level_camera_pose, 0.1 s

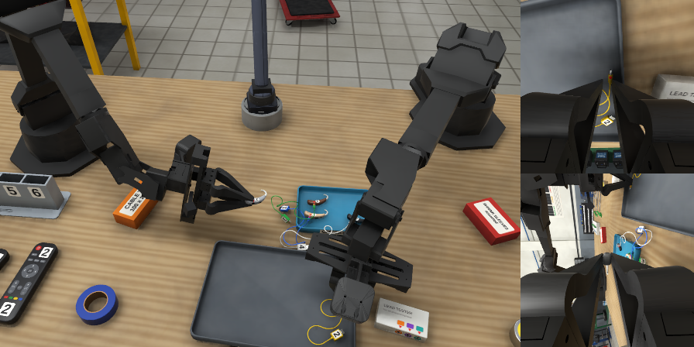R -28 528 471, 97 24 -9, -25 96 -8, 8. L 131 612 337, -9 99 -5, 94 7 -35, 10. Camera 633, -1 71 71, 100 1 0
R493632368597524491475596492008 L533653334491599495594507465010

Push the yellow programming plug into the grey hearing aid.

R493632368596525491475596492000 L533654334
